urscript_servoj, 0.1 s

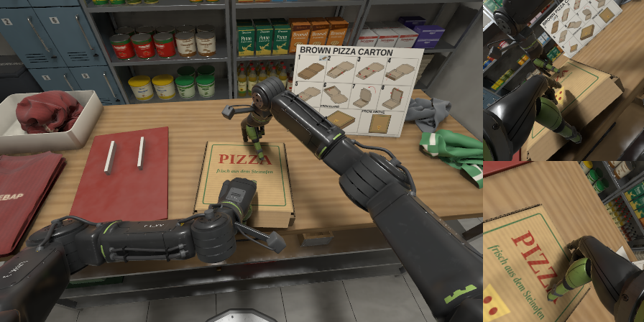R joints 66 6 -57 56 47 -81 16, 602 -37 65, -28 -13 -95, 88 37 -31, 73, tips 15 -13 123, 14 108 122, 6 43 74, -10 40 66, -21 39 60. L joints 44 24 -80 127 -4 -88 71, 399 -16 69, 30 -10 -95, -91 27 -32, 77, tips 16 17 121, 15 -106 124, 6 -43 75, -10 -40 66, -22 -39 59. Torso joints 430. Base. Head 0 49. Camera 102 0 577, 66 0 -75, 0 -100 0
servoj([1.1501, 0.1112, -0.9876, 0.9798, 0.8237, -1.4127, 0.2833]) # right
rq_move(60) # right
set_thumb([0.015, -0.013, 0.123]) # right
set_index([0.014, 0.108, 0.122]) # right
set_middle([0.006, 0.043, 0.074]) # right
set_ring([-0.010, 0.040, 0.066]) # right
set_little([-0.021, 0.039, 0.060]) # right
servoj([0.7756, 0.4224, -1.4031, 2.2204, -0.0675, -1.5376, 1.2383]) # left
rq_move(50) # left
set_thumb([0.016, 0.017, 0.121]) # left
set_index([0.015, -0.106, 0.124]) # left
set_middle([0.006, -0.043, 0.075]) # left
set_ring([-0.010, -0.040, 0.066]) # left
set_little([-0.022, -0.039, 0.059]) # left
set_torso([0.430])
set_base([0.000, 0.000, 0.0000])
set_head([-0.0016, 0.8502])

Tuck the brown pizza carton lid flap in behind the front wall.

servoj([1.1538, 0.1061, -0.9890, 0.9698, 0.8333, -1.4256, 0.2713]) # right
rq_move(100) # right
set_index([0.016, 0.101, 0.125]) # right
set_ring([-0.010, 0.040, 0.065]) # right
servoj([0.7719, 0.4330, -1.4088, 2.2075, -0.1076, -1.5034, 1.2462]) # left
rq_move(85) # left
set_thumb([0.013, 0.002, 0.126]) # left
set_index([0.015, -0.106, 0.123]) # left
set_ring([-0.010, -0.040, 0.065]) # left
set_base([0.000, 0.000, 0.0001])
set_head([0.0008, 0.8484])
